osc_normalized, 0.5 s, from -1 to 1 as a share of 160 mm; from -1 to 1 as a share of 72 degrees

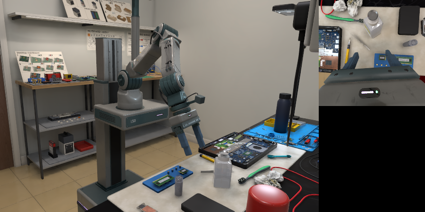R 698 -225 94, 44 7 -89, 15 -99 -1, 81. Base. Camera 1150 -848 409, -69 69 -23, 70 71 2

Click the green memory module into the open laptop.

[0.005, -0.682, -0.159, -0.013, 0.121, -0.088, -0.47, 0.000, 0.000, 0.000]
